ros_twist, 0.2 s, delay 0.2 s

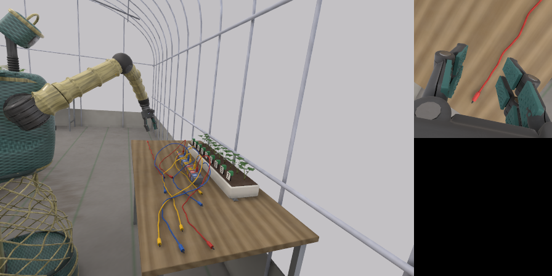R 849 56 142, 16 -33 -93, -97 13 -21, 54. Base. Camera -38 -1442 498, 70 68 -23, 71 -69 10

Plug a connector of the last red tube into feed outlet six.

twist: {linear: {x: 0.019, y: 0.109, z: -0.113}, angular: {x: 0.56, y: 0.20, z: -0.41}}
gripper: {position: 0.059}
cmd_vel: {linear: {x: 0.000, y: 0.000}, angular: {z: 0.00}}
